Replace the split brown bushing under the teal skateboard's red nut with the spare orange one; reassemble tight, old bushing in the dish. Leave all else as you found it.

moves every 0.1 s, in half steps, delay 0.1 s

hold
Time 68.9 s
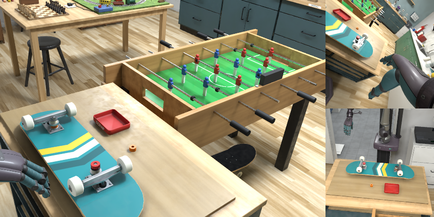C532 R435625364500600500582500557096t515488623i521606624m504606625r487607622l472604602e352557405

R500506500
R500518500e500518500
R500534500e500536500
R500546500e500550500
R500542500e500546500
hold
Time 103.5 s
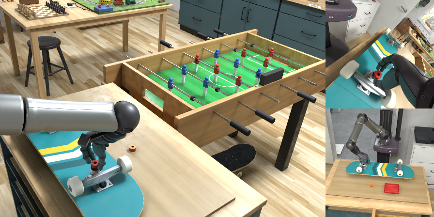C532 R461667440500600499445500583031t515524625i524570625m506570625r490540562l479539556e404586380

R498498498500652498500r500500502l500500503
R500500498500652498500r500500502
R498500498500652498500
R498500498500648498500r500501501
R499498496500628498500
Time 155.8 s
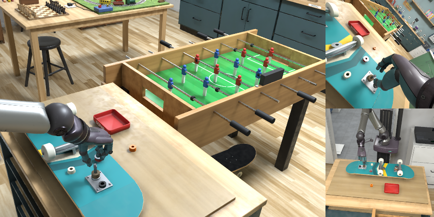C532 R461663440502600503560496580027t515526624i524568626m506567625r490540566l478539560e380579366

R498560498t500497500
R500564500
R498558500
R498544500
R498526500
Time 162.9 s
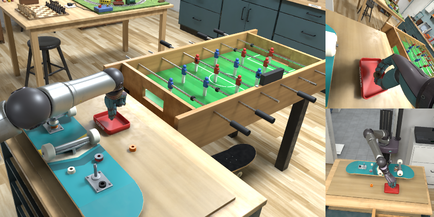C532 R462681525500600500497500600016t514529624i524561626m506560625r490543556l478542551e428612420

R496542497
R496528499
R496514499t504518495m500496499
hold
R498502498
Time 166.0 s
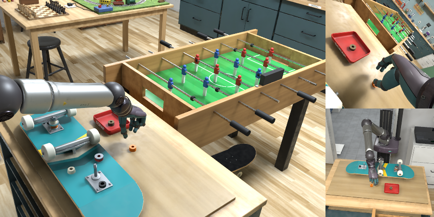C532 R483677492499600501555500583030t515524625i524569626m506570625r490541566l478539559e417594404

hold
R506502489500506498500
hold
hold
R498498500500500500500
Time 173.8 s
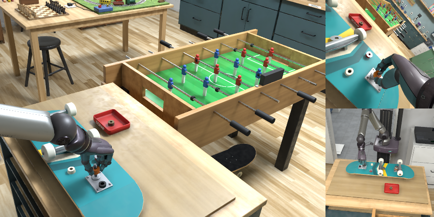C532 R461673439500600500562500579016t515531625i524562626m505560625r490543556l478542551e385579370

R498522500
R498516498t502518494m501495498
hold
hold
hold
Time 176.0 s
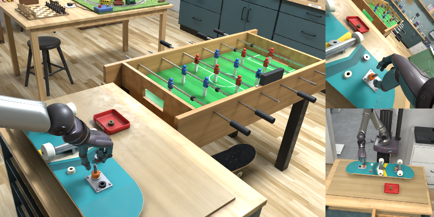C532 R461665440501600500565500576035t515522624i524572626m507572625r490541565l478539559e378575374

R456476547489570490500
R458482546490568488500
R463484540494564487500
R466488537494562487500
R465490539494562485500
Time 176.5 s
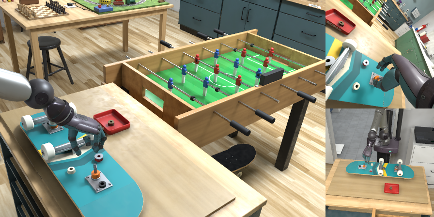C532 R453660449504599491592500540035t515522624i524572626m507572625r490540566l479539559e359565402

R465492541495564483500
R465494543495568481500
R459496550496578477500
R454498559494590473500
R446502566495598467500
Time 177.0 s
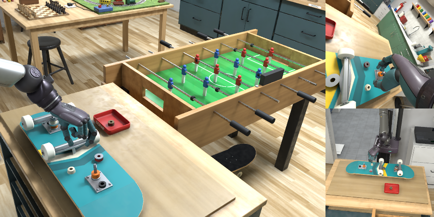C532 R445660457509598484599491496035t515522624i524572626m507572625r490540566l479539559e366566406

R442508569496602465500
R440516567496598465500
R443522562495590467500
R454528547496572473500
R466530531497550479500
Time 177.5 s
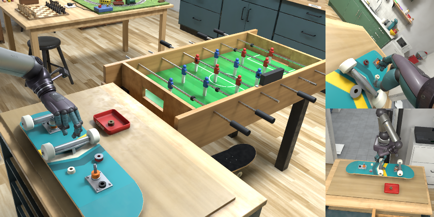C532 R436661468516595475577472443035t515522624i524572626m507572625r490540566l479539559e387574422

R481522515
R491514505
R496506499500506498500
hold
hold
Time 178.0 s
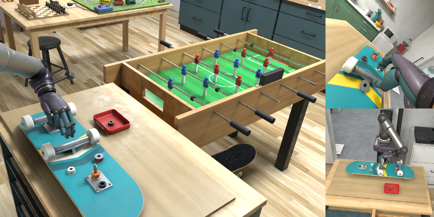C532 R432665472519593470559465428035t515522624i524572626m507572625r490540566l479539559e392580433

hold
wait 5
R501512496502496502500t500504500i500495500m500497501
R501524494502494502500i500497499m500499500
R504536490t501509498i500495499m500496499r500500498l500500498
R506538487t500502499m500498499r500500501l501500500
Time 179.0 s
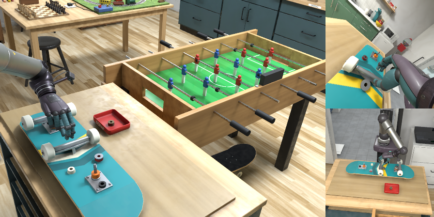C532 R432667472518594470561465428028t515526624i523568625m507570625r490540566l479539559e393580433

R506534487500498500500t501507498i500495499m500496499r500500499l500500499e518512503
R504526488t500500501i500501500m499500500r500500501l500500501
R501516492t500506499i500498499m500497499r500500498l500501499
Rt499495501i500503501m500501501r500500501l500500501
hold
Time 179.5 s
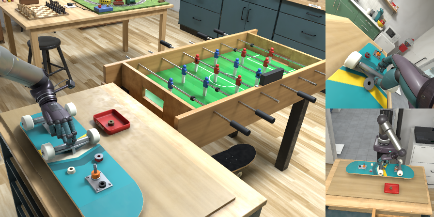C532 R433673471519594470561465429018t515532623i524565624m506566624r490540564l478539558e395582433

hold
hold
Rt500504500i500495500m500495500
hold
Ri500495500m500495500
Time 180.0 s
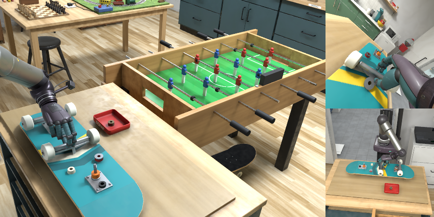C532 R433673470519594470561465429019t515530624i524564625m506564625r490540566l478539560e396582433

Rt500503500i500495500m500495500
Ri500495500m500495500
Rt500503501m500498500
Rt501500500i500499499
Rt501508497i499496498m500496498r500500499l501500499
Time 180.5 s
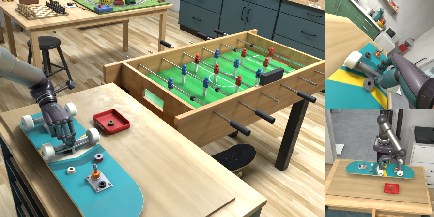C532 R433673470519594470561465429013t515531625i524559626m506560626r490540566l478539560e395582433

Rt502516494i499492497m499493496r500500497l501500497
Rt502521493i498490497m499491496
R501494496r500500497l501500497
R501484496r500500497l501501497
R504468490502500500500t502519493m500491496r500500497
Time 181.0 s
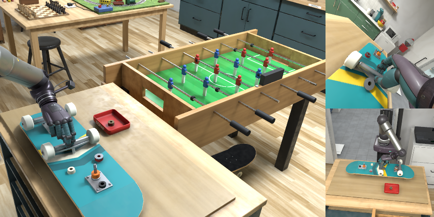C532 R433673470518594470562465429010t515534624i523559625m506559625r490540562l479539555e395582433

R511446482504500503500i499490496r500500497l500500498
R527432462510502504500r500500497l500500498
R549426435515504509500
R568428410520504511500e449452404
R580440394522504512500i498491497r499501499l500501499e445456402
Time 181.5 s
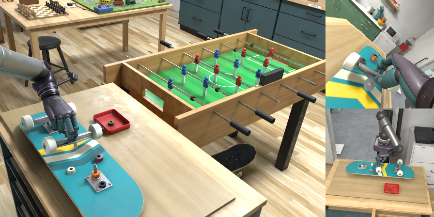C532 R440662463514596476562473426010t515533624i524558625m507558625r491540558l479540553e388575422

R586452383524504512500e446464410
R589466379526504514500
R589476381526504514500r500501499l500501499
R586484386524504514500
R573490401520504511500
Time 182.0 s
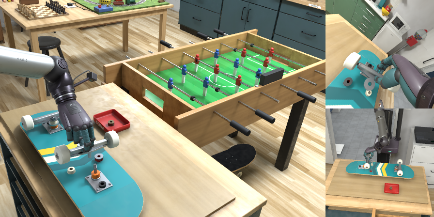C532 R456656441504600492561492421010t515534624i524558625m507558625r490541557l478541551e380569407

R557496422517504509500r500501499
R537500449
R519500471
hold
hold
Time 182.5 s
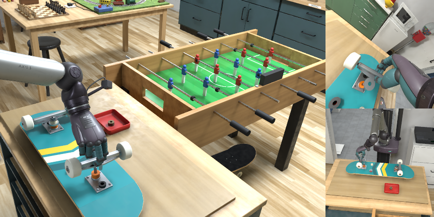C532 R464656431499600500560500420010t515534624i524558625m507558625r490542556l478541551e380569404

hold
hold
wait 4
R498498500502500500500
hold
R498508498505498497500
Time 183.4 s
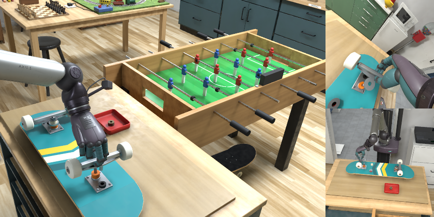C532 R464656431500600500560500420010t515534624i524558625m507558625r490542556l478541551e380569404

R498520498505498493500
R496530497508498491500
R496534497505498493500
R498530498e509504493
R498524498
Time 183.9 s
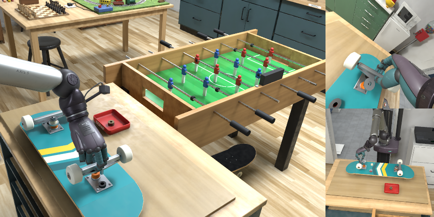C532 R464661431503600503561500421010t515534624i524558625m507558625r490542556l478541551e379569403

R498518498
R498516498
hold
hold
hold
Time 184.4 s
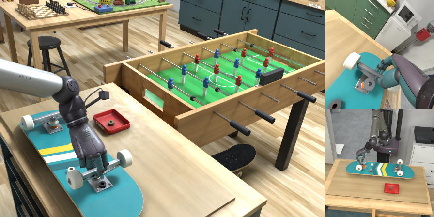C532 R464665431504600504561500421010t515534624i524558625m507558625r490542556l478541551e381570403

hold
R498510500
R498520500
R498528500
R498528500
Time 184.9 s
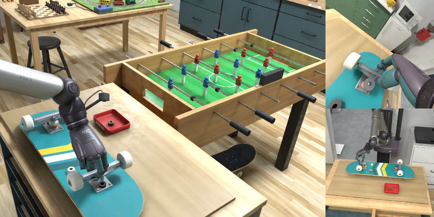C532 R464667431504600503561500421010t515534624i524558625m507558625r490542556l478541551e383570403

R498524500
R498520498
hold
hold
hold
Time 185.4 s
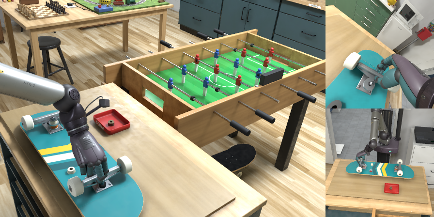C532 R464671431504600503561500421010t515534624i524558625m507558625r490542556l478541551e385571403

hold
R500502500t501510497i499495498m500496498
Rt501500500i500500501m500499500
Rt500498500i500502500m500502500
Rt500497500i500504500m500504500
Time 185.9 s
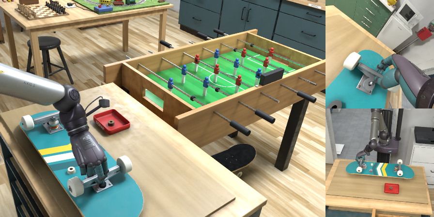C532 R464671431504600503561500421013t515531624i524559626m507559625r490542556l478541551e385571403

Rt500495500i500508499m500507500r500499502l500499501
Rt500495500m500508501r500497503l501497503
Rt500495500i500504500r500499506l501498505
Rt500495500m500501500r500500504
R498490500t500495501r500500503l500500502
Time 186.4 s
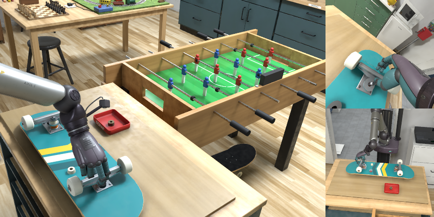C532 R464672431504600504561500421025t515527624i524567625m507567625r490540561l479539556e385571403

R498472500i500499500r500500502l500500502
R496456499500498500500t501499501r500500502
R494446499500494500500t500503500r500500502l500500502
R487450504498478500500r500500502
R478460511498454500500r500500502l501500502
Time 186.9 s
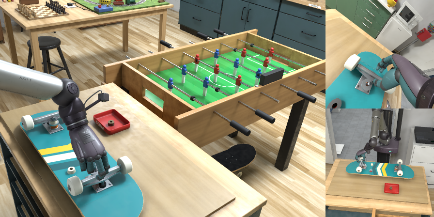C532 R464664431504600504564500423026t515526625i524566625m507567625r490540565l478539558e380569403

R468472519496428499500
R457482525496406499500t500501500
R453490529496396499500
R453496529496398499500
R457498527496404497500
